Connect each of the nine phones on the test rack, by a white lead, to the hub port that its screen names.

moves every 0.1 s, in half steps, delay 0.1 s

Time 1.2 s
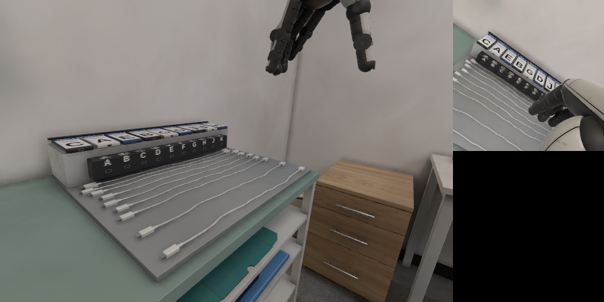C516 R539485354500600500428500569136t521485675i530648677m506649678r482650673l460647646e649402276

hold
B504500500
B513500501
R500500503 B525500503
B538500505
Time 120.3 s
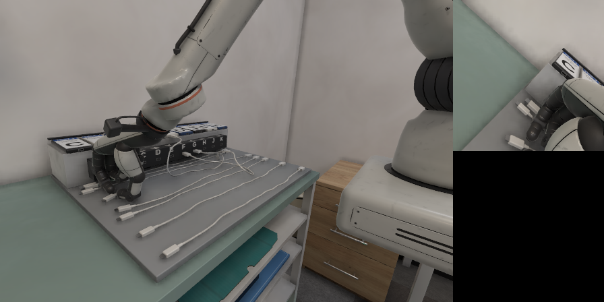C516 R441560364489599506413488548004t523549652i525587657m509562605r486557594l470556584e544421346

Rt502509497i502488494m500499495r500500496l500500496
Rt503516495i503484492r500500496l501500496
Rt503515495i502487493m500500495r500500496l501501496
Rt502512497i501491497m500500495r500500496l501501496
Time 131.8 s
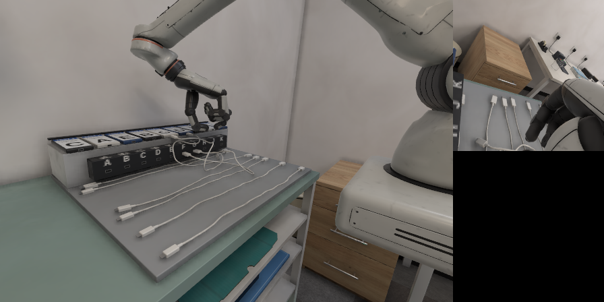C516 R494531419518598498596483522004t524548655i526585657m509562605r486557594l470555585e539431371

R557506496500538500500
R556512510499538499500
R555514520499538499500
R553518527500538500500
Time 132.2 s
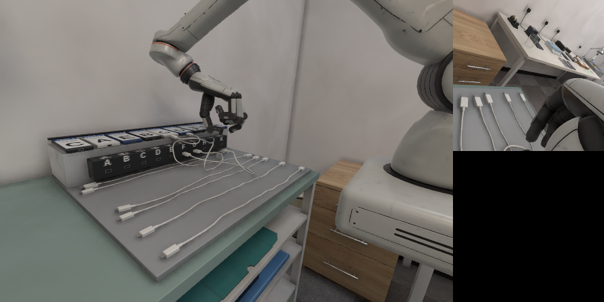C516 R505533419516599494598483494004t524548655i525585657m509562605r486557594l470555585e544430376

R548518531501536499500
R537520537501536499500
R525524542501536499500
R515528549503536500500
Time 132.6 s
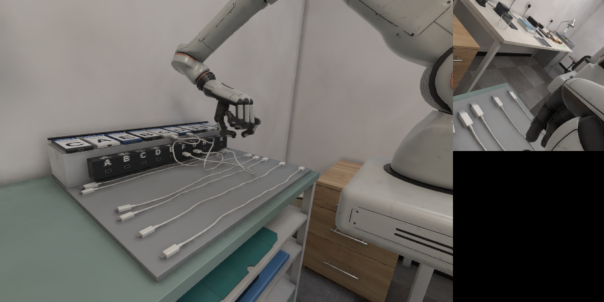C516 R514538426515599491593483467004t524548655i525585657m509562605r486557594l470555585e546434385

R507528551503536500500
R504530551501536501500
R504532551501536501500
R503532544503534500500
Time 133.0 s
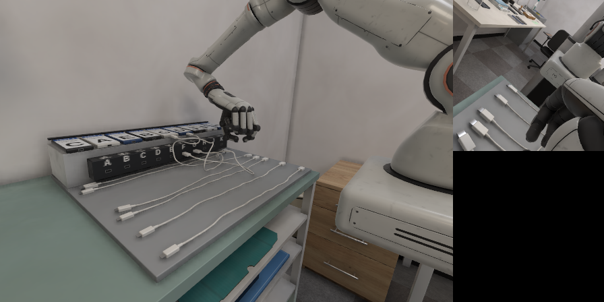C516 R515544437513599488580483442004t524548655i525585657m509562605r486557594l470555585e546445397

R502532534504532502500
R502526523503524503500
R502516514503514503500i501500500
R500506506501506501500
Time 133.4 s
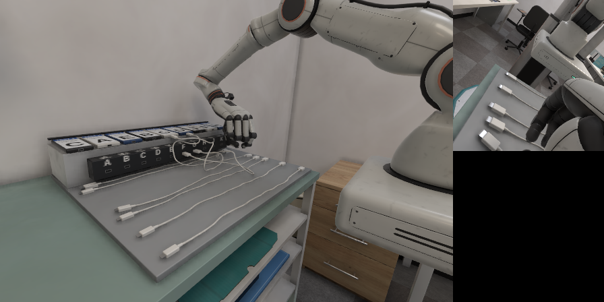C516 R515551444511599487565483426004t524548655i525585657m509562605r486557594l470555585e547452403

hold
Ri499499500
hold
hold
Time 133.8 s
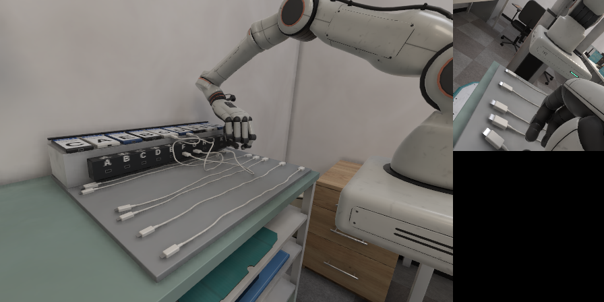C516 R515551445510599487564484425004t524548655i526585657m509562606r486557594l470555585e547453404

hold
hold
R500498497
hold
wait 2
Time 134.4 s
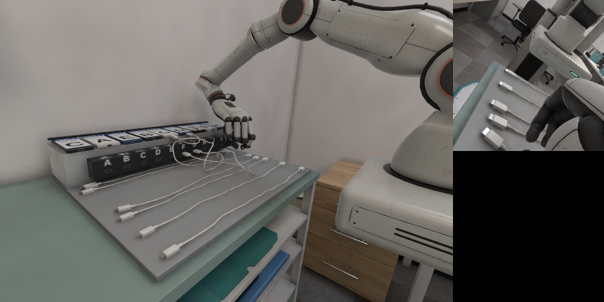C516 R515551444510599487564484425004t524548655i525585657m509562605r486557594l470555585e547452404

R508510503500506500500
R515522510500512500500
R519530515500514500500
R518534513501514501500i501500499
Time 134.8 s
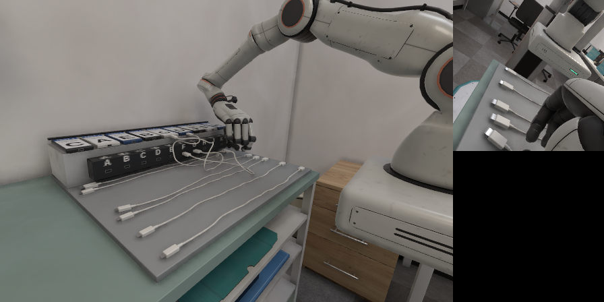C516 R517555446510599487560484421004t524548655i525585657m509562605r486557594l470555585e548455406

R512530507
R506522503
R500516500i499500500
R501518499
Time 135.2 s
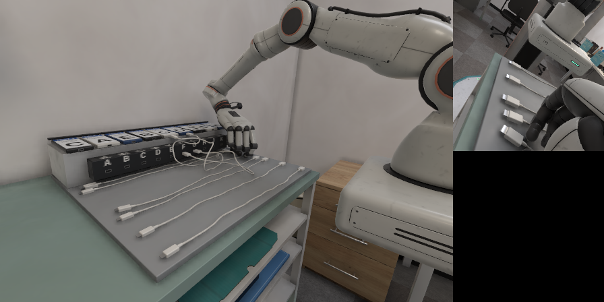C516 R518560448508599487556485418002t524550653i526585656m509562606r486557594l470555585e549457408

Rt500498503
Rt500498503i500498500
Rt500501503i500496500
hold
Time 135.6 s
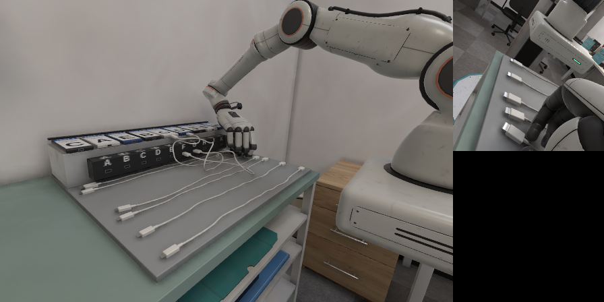C516 R518560448508599488556486418000t524552652i525585656m509562606r486557594l470555585e549457408

R506514495i501495500
Rt500501502
Ri501495500
Ri500495500
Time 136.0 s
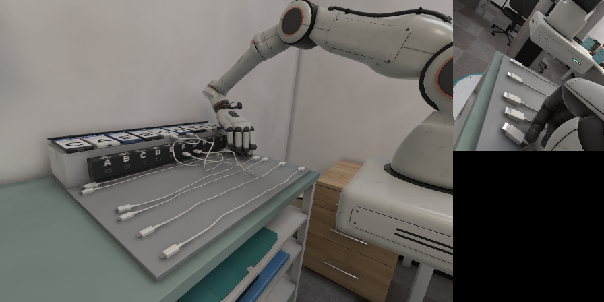C516 R518560448508599488556486418000t525552652i526582657m509562605r486557594l470555585e549457408

Ri500495500
Rt500502502i500495500
R504516496497500500500i501495500
Rt500502502i501495500
Rt500502502i501494500
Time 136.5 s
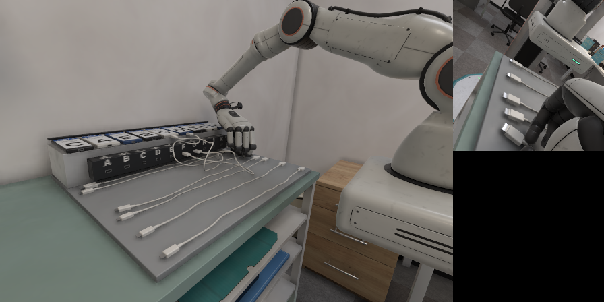C516 R518560448508599488555485418000t524554653i526580657m509562605r486557594l470555585e549457408

hold
Rt500502501
Rt500503501i500494499
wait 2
Rt500503501
hold
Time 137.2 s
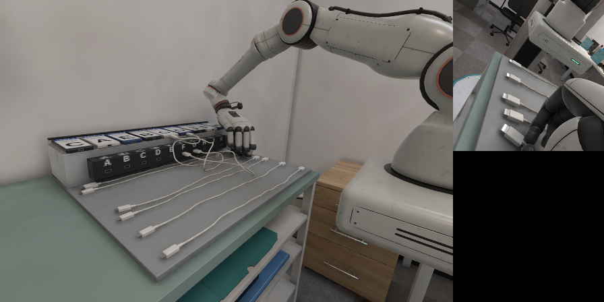C516 R518560448508599488555485418000t524557654i526579657m509562605r486557594l470555585e549457408

hold
Rt500502501i500499500
Rt500502501
Rt500502501
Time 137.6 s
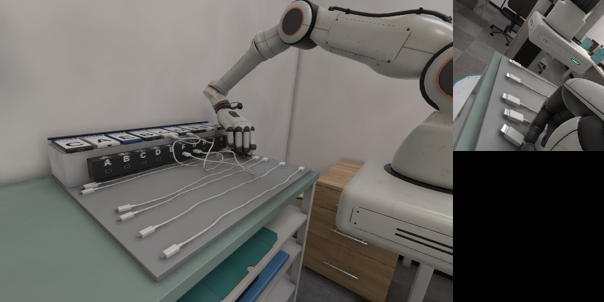C516 R518560448508599487555485418000t524558654i526579657m509562605r486557594l470555585e549457408

Rt500502501i500499500
hold
Rt500502501i500499500
Ri500499500
Ri500499500
Rt500497501i500500501
Rt501500500i501496499m500500498r500500498l500500499
Rm500500497r500501497l500501498
Rm500500496l500501497
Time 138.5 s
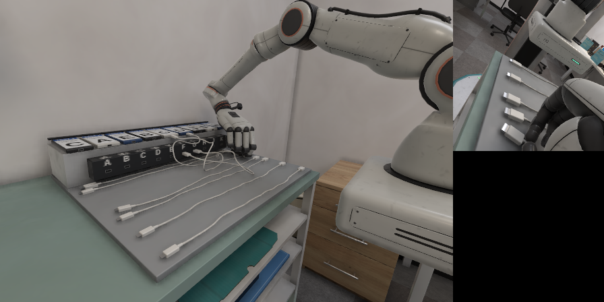C516 R518561448508599487555485418000t525559652i526581656m509562604r486557592l470556584e549457408

Ri500497499r499501497
hold
hold
hold
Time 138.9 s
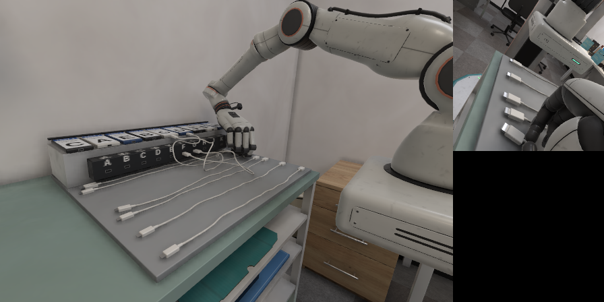C516 R518561448508599488556485418000t525560652i526580655m509562602r486558590l469556582e549457408

R504512496
R504502496
R504492496
R506482497m500500499l501500499
R506472497
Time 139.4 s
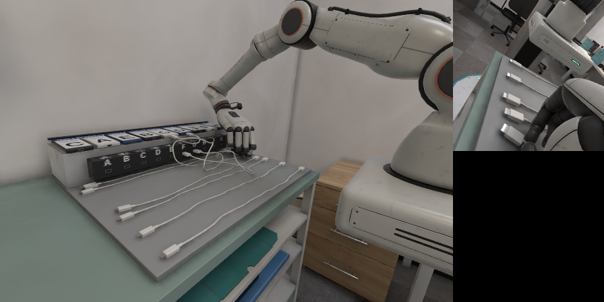C516 R518560448508599487556485418000t525559653i526579655m509562601r486558590l469556582e549456408

R504466496t500502499i500498499m500500499r500500499
R504464496m500500498r500500498l500500499
R504476496t500503499i500497499l500500498
Rt500503499m500500498r500501498
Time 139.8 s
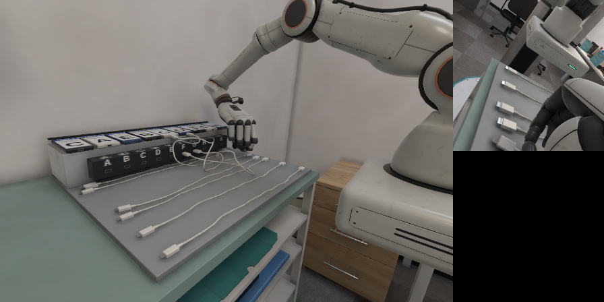C516 R519553447508599487556485418000t525560653i526579655m509562600r486558589l470556581e550452406

Rt500504499i500496499
Rt501505498i501495498m500500499
Rm500500499r500500499l501500499
Rt500501500i500499500m500500496r500501496l501501497
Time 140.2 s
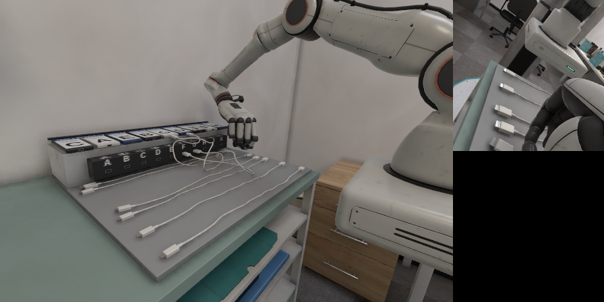C516 R519552447508599487556485418000t525561653i526578655m509562598r486558587l469557579e550452406

Rt500499500i500501500m500500496l501501497
R497498497499500499500t500498500m500500498r500501498
R489496494497500497500t500495500i500503500m500500503r500499503l501499502
R482496492494500497500t499491501i499505501m500500503r500499503l500499502
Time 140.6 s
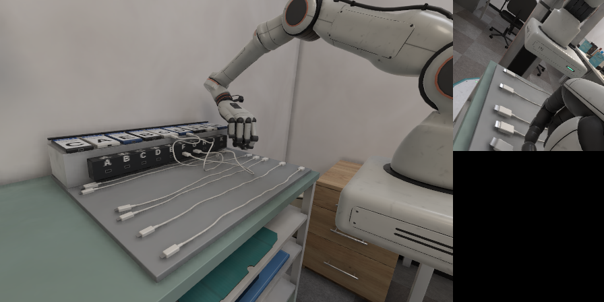C516 R519552447509599486556483419000t525559654i526579656m509562594r486559584l470558576e549453406

R480494491494500497500t500490501i499506501m500500510r500498509l501498508
R485496492496500496500l500499507
R492498494
Rt500499500
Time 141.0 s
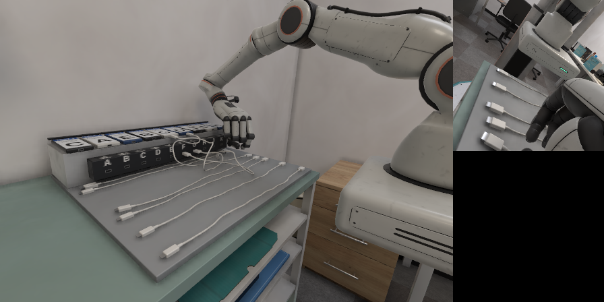C516 R515551445512598483555479419003t525549655i525585657m509562604r486557593l470555584e547458407

hold
hold
R508508503499496501500
R517520509500492500500
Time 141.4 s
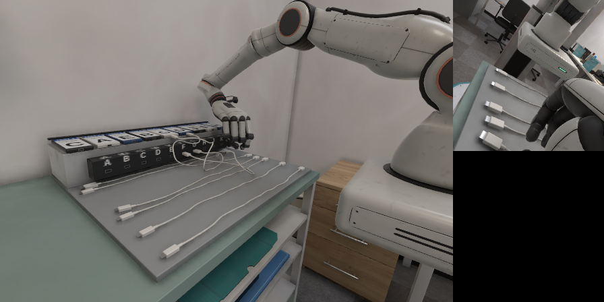C516 R515552445512598482556479420004t525548655i525585657m509562605r486557593l470556585e547458407

R521530511500490500500
R521534508501488501500
R514532503
R506524500
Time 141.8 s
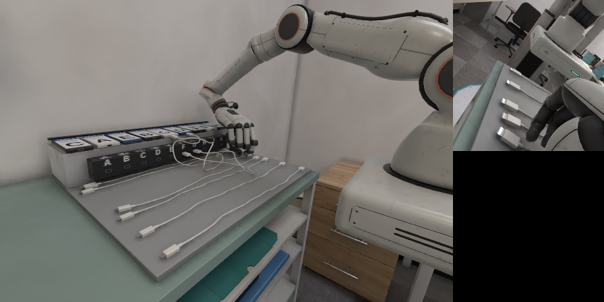C516 R519559447513598484562479424004t524549654i525585657m509562605r486557593l470556585e547460408

R503516500
R503520497
Rt500497503
Rt500499503i500498500
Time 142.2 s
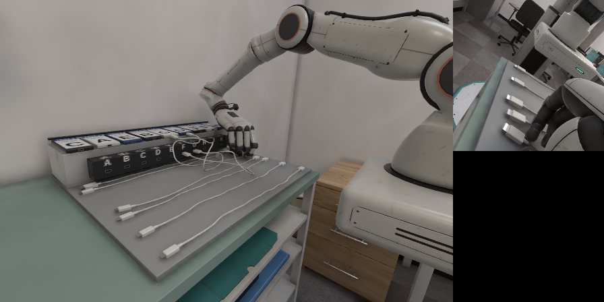C516 R519560448511598486562482423000t524553652i525585657m509562605r486557593l470556585e547460408

R506516495494498497500t500502503i500495500
hold
Rt500501502i500495499
Rt500501502i500495500
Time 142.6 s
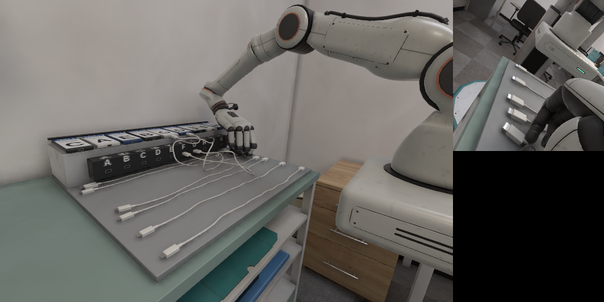C516 R518560449511598486562482424000t524555653i526581657m509562605r486557593l470556585e547460408

Ri501495500
Ri500495500
Rt501502502i501495500
hold
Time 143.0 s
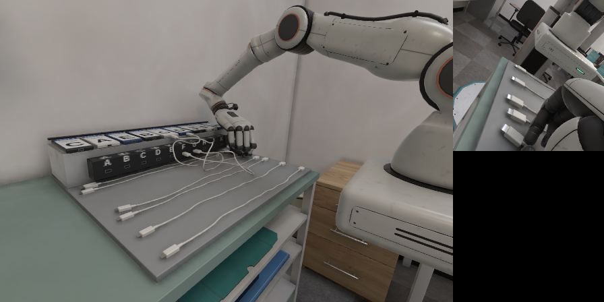C516 R518560448511598485562481424000t524554653i526578657m509562605r486557593l470556585e547460408

Rt500502501
Rt500503501
Ri501494499
R506518495
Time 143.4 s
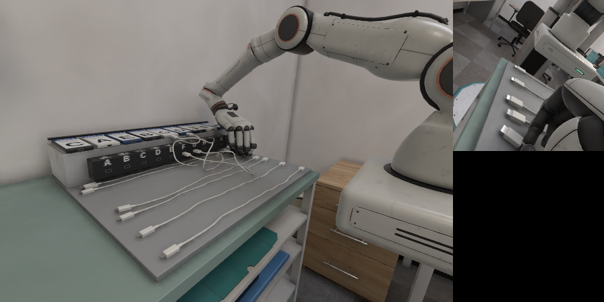C516 R519560448512598485562481424000t524556653i527577657m509562605r486557593l470556585e547461408

Rt500503501i500499499
hold
Rt500501500i500496498
Ri501494498m500500498r500501498l501500498
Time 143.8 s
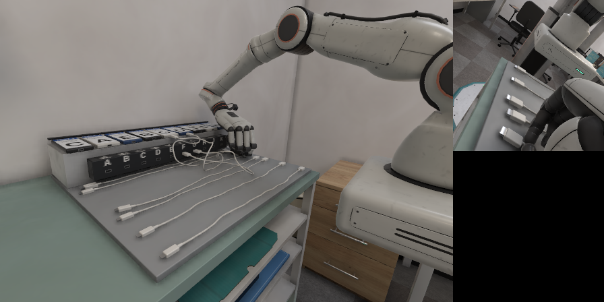C516 R519560448512598485562481424000t524558653i526578657m509562605r486557593l470556585e547461408

Rm500500497r500501497l501500497
Rm500500496
Rr500500498
hold
hold
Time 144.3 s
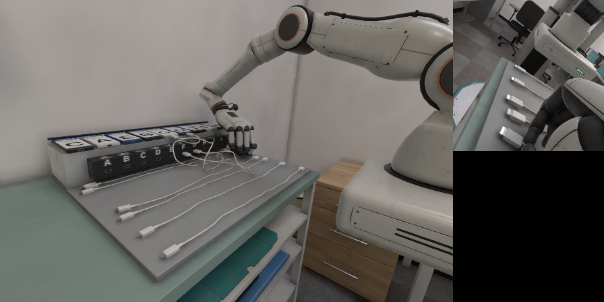C516 R519560448512598485562481424000t524557653i527576657m509562601r486557590l470556582e547460408

hold
R506508495l500501499
R506496495
R506486495r499501499
R504476496t500503499
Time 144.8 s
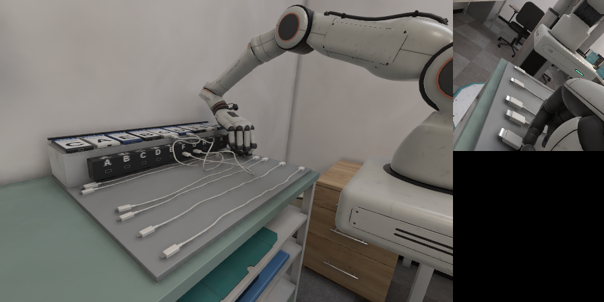C516 R519559447512598484562480424000t524556654i527574656m509562601r486558590l470557581e547460408

R504466496m500500499
R506464495t500504498i500496498m500500498r500500498l500500499
R504476496m500500497r500501497l500500497
R503492497t501505498i501495498m500500496r500501496
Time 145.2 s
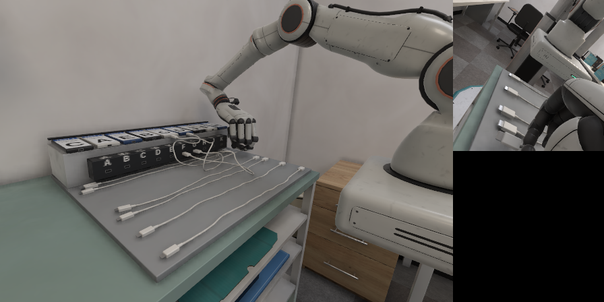C516 R520553447512598484562480424000t524556654i527574656m510562599r486558588l469557580e548455406

Rt501506497i501495497m500500496r500501497l501501497
Ri501494497m500500496r500501497l501501497
R501498499t501507497m500501497r500501497
R502492496500496500500t501508496i501493496m500501497r500501497l500501498
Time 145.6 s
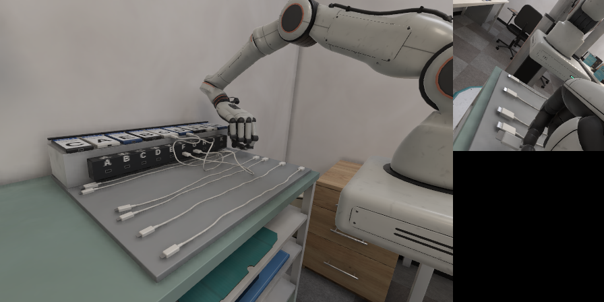C516 R520553447513598484562479424000t524556654i527573656m510562594r486559584l470558576e548456407

R499484490501492501500t501509496m500501497r500501497l500501498
R495474480503484503500i501492496m500501497l500501498
R491464470504476504500m500501497r499501498l500501498
R484458460505470506500t502510495i502491495r499501498
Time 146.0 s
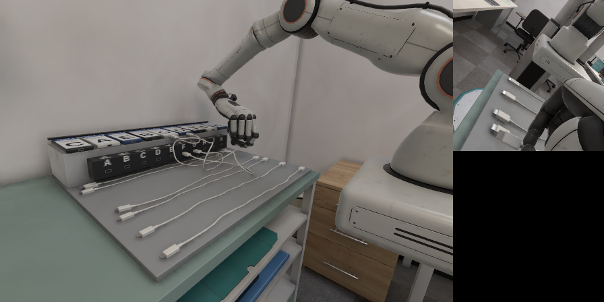C516 R519548443512598487571482432000t524556655i527573657m510564590r486560581l469559573e548448401

R480454450504466507500t502511495i502490494
R476454443504464507500t502512494i502489493
R474456440503464506500m499499501r500500501
R471464440503464506500t502513494i503488493l501499501
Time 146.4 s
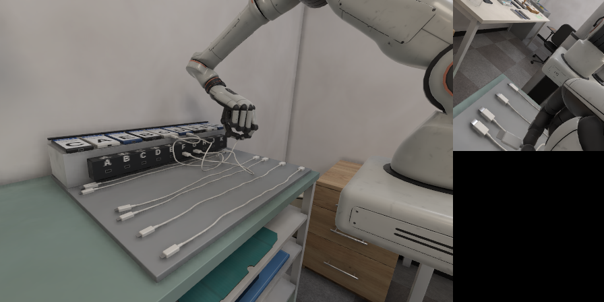C516 R513538432509599493587489453000t524556655i527573657m510564590r485561580l469560573e548434388

R467472438501462507500t502514493i503487492m500499502
R464482438501464507500m500500502r500500501l501499501
R460490439501466507500t500513493i497489493
R457496439500464508500t502510495i501491495m500500502r500499502l501499502
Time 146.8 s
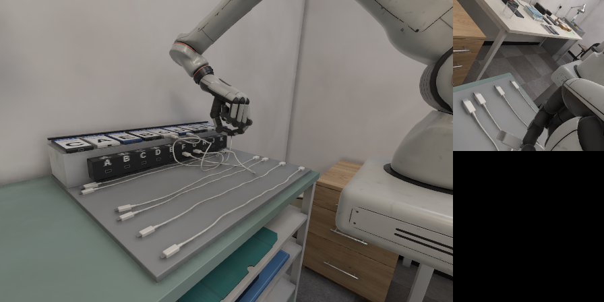C516 R505534421505600497597494475000t523557655i527573657m509563592r486560581l469559574e548427378

R457500439500464508500t502507497i501493497m500499503r500499502l501499502
R457500439498464510500t502504498i501496498m500499504r500499504l501499503
R458502441497464508500m500499505r500499504l501499504
R461508444497466508500m500500505r500499504
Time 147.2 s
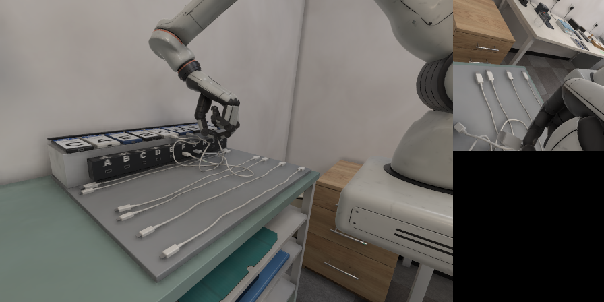C516 R494535406499600497600501507000t523557655i527573657m509562596r486559585l470557577e546423366

R464516444497466508500
R469524444495464510500t502505497i501495497l500500501
R474532445495464510500
R476536454495464510500
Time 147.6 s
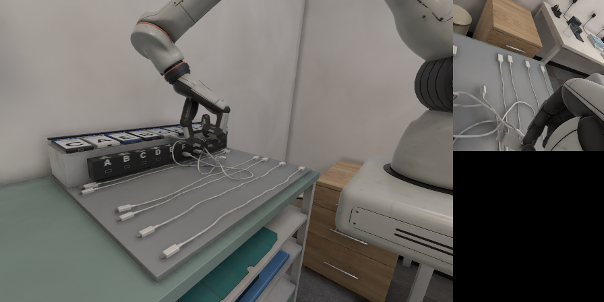C516 R486540395495600494595506530000t524556655i527573657m509562599r486558588l470557579e546422360

R474536464495464510500
R468530483494466508500t501505498
R460526502494466508500r500500501
R453522520494472508500m500500501l501500501
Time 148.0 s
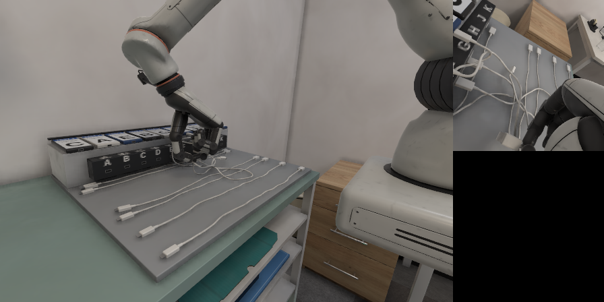C516 R478548389492599488581513557000t524556655i527573657m509562599r486558588l469557580e543423356

R451518529496478507500
R454512530498486504500
R462510524500494503500t501506497
R474506516i501494496m500500499r500500499l500500499
